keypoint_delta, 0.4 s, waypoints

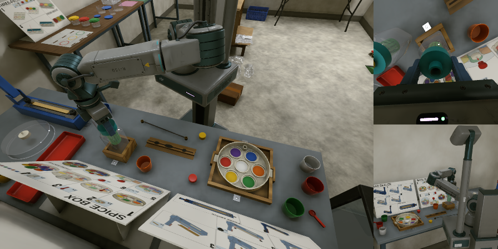R -301 460 373, 0 100 -1, 72 -1 -69, 58. Base. Camera 626, -3 77 63, 100 4 0

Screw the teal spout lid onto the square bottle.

R499501501529501507471500490 B500500500
